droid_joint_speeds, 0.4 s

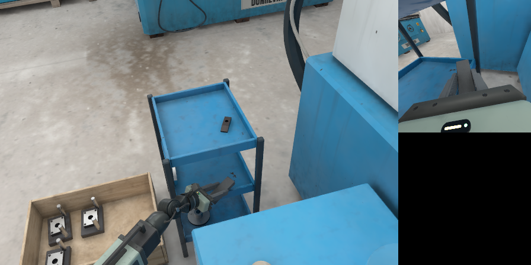R joints 94 57 -31 -27 33, -69 -799 451, -30 -87 -39, -95 32 1, 39. Torso joints 50. Camera -498 -77 1516, 43 -61 -67, -86 -51 -8

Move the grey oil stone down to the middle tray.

[0.05, 0.054, 1.13, 0.19, -1.26, 0.73, 0.000]
